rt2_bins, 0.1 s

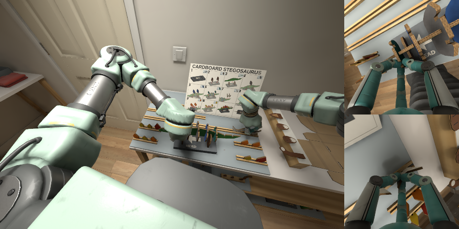R 589 -256 44, 8 -42 -90, -79 -58 20, 0, tips 0 -9 145, 5 3 143, -7 5 145. L 390 103 118, 39 10 -91, 23 -97 0, 1, tips 0 10 145, 4 -6 143, -6 -5 144. Base. Camera 100 27 587, 62 23 -75, 35 -94 0

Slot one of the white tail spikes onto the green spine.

0 128 128 128 128 128 128 242 128 128 128 128 128 128 128 128 128 128 128 128 128 128 128 214 128 128 128 128 128 128 128 128 128 128 128 128
